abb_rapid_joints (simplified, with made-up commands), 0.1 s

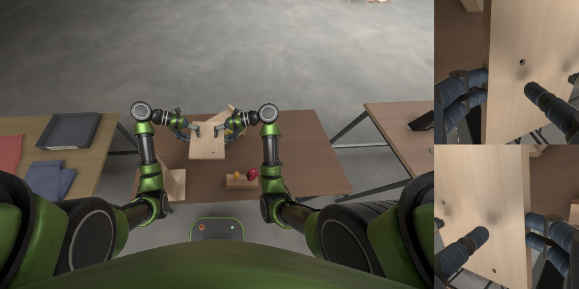R joints -4 10 112 71 -97 122, 494 -20 393, -1 50 -87, -1 -87 -50, 36, tips 0 -27 145, 12 26 146, -12 26 147. L joints 8 11 112 76 -108 119, 495 112 395, -1 -48 -88, 1 -88 48, 36, tips 0 27 145, 12 -26 147, -12 -26 147. Torso joints 824. Base. Head 0 60. Camera 100 0 1013, 50 0 -87, 0 -100 0
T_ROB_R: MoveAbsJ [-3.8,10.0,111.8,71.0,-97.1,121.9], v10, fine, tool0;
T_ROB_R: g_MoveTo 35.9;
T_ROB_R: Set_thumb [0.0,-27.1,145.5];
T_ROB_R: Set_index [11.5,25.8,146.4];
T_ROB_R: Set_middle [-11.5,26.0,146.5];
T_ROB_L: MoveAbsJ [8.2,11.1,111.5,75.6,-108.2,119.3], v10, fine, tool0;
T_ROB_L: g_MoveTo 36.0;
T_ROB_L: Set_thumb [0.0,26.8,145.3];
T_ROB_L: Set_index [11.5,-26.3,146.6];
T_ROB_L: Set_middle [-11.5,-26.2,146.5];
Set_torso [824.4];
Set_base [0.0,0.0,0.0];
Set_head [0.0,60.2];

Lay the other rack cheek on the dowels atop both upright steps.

T_ROB_R: MoveAbsJ [-4.1,10.0,111.5,71.5,-96.4,121.7], v80, fine, tool0;
T_ROB_R: g_MoveTo 21.1;
T_ROB_R: Set_thumb [0.0,-26.8,145.4];
T_ROB_R: Set_index [11.5,12.2,143.0];
T_ROB_R: Set_middle [-11.5,10.3,142.6];
T_ROB_L: MoveAbsJ [7.7,10.9,111.4,76.0,-107.4,119.1], v40, fine, tool0;
T_ROB_L: g_MoveTo 21.1;
T_ROB_L: Set_thumb [0.0,27.1,145.3];
T_ROB_L: Set_index [11.5,-12.4,143.3];
T_ROB_L: Set_middle [-11.5,-11.2,142.5];
Set_base [-3.0,5.6,0.1];
Set_head [-0.1,60.2];
